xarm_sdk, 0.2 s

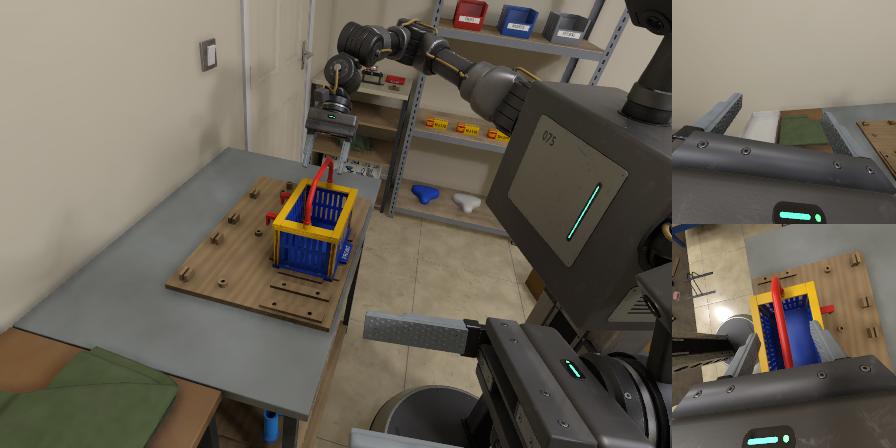R 488 -275 251, 18 54 -82, 95 -32 0, 70. L 510 377 447, 97 -24 -7, -25 -90 -36, 110. Base. Camera 569 507 653, -13 -80 -58, -99 9 11
right.set_servo_cartesian([487.6, -275.1, 251.3, -179.9, -34.6, 71.5])
right.set_gripper_position(538)
left.set_servo_cartesian([509.9, 377.0, 447.5, -101.2, -68.7, -93.7])
left.set_gripper_position(850)
base.move(0.0, 0.0, 0.0)

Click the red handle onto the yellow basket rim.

right.set_servo_cartesian([475.8, -309.7, 285.0, -179.8, -34.5, 71.5])
left.set_servo_cartesian([509.3, 376.9, 447.8, -101.1, -68.7, -93.8])
